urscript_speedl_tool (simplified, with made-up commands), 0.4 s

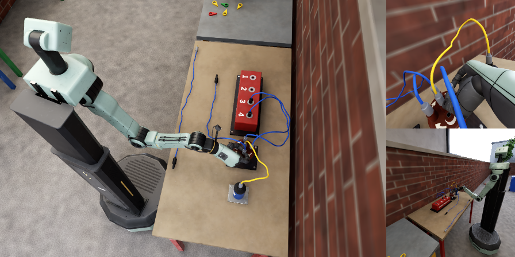R 179 1354 598, 68 61 41, 51 1 -86, 3, tips 26 41 128, 24 73 131, 8 54 76, -14 52 67. Base. Camera 2345, -5 88 48, 100 6 0

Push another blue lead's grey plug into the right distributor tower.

speedl(in_tool([0.030, 0.001, -0.020, 0.00, 0.10, -0.07]), a=5)
rq_move(242)
set_thumb([-0.002, -0.006, -0.001])
set_index([-0.001, 0.007, 0.001])
set_middle([0.000, 0.000, 0.000])
set_ring([0.000, 0.000, 0.000])
set_base([0.000, 0.000, 0.000])
